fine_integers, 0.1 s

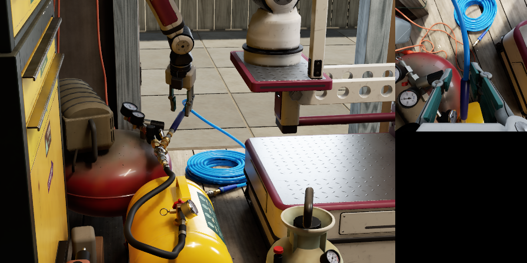R 613 -174 381, -3 -34 -94, -93 36 -10, 36. Camera 781 1773 1015, -11 -93 -34, -99 11 0
61316,-17372,38101,16144,-23987,3982,3637

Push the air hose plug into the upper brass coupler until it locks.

61870,-16550,39943,16113,-23852,3815,4043
